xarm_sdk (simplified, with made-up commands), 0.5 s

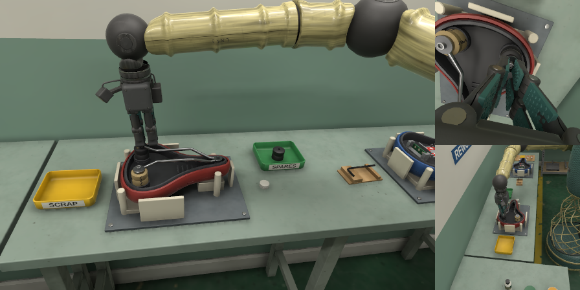R 699 350 123, -2 -6 -100, 99 -14 -1, 8. Camera 87 383 511, 78 -27 -56, -30 -95 5
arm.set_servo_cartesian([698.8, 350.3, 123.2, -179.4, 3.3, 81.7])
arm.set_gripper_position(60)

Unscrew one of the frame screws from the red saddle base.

arm.set_servo_cartesian([711.5, 355.6, 122.0, -179.9, 3.0, 140.4])
arm.set_gripper_position(0)
